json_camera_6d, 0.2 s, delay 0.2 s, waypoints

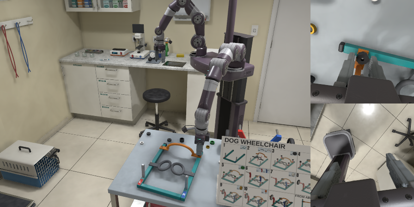R 38 -350 1982, 3 90 44, -47 -38 79, 94. L 242 258 1361, 2 90 44, -31 43 -85, 31. Base. Camera 898, -2 -90 -44
{"right": {"position": [0.038, -0.350, 1.982], "rotation": [-0.880, 0.231, -0.415, -0.475, -0.379, 0.794], "gripper": 0.094}, "left": {"position": [0.242, 0.258, 1.361], "rotation": [0.950, 0.123, -0.287, -0.312, 0.425, -0.850], "gripper": 0.031}, "base": [0.000, 0.000, 0.000]}

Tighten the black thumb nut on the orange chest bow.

{"right": {"position": [0.037, -0.350, 1.983], "rotation": [-0.880, 0.230, -0.416, -0.475, -0.379, 0.794], "gripper": 0.094}, "left": {"position": [0.242, 0.258, 1.361], "rotation": [0.932, -0.176, 0.318, 0.363, 0.405, -0.839], "gripper": 0.031}, "base": [0.000, 0.000, 0.000]}
